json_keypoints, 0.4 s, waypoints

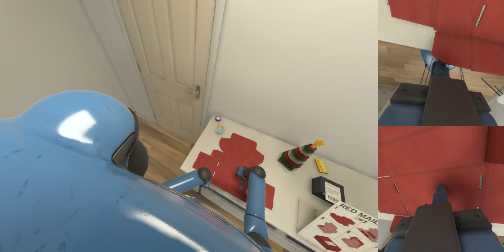R 484 -75 17, 10 23 -97, 16 -96 -21, 0. L 281 94 22, 1 0 -100, 14 -99 0, 0. Base. Camera 84 45 912, 48 36 -80, 60 -80 0
{"right": {"points": [471.2, -102.4, 132.7, 482.1, -65.4, 18.6, 485.4, -84.7, 14.4]}, "left": {"points": [280.4, 93.5, 141.8, 282.5, 83.7, 21.9, 279.7, 103.5, 21.8]}, "base": [0.0, 0.0, 0.000]}

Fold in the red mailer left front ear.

{"right": {"points": [471.0, -102.6, 121.6, 481.9, -66.0, 7.4, 485.2, -85.3, 3.3]}, "left": {"points": [302.8, 97.4, 141.8, 304.5, 87.7, 21.8, 301.7, 107.5, 21.9]}, "base": [0.0, 0.2, 0.000]}
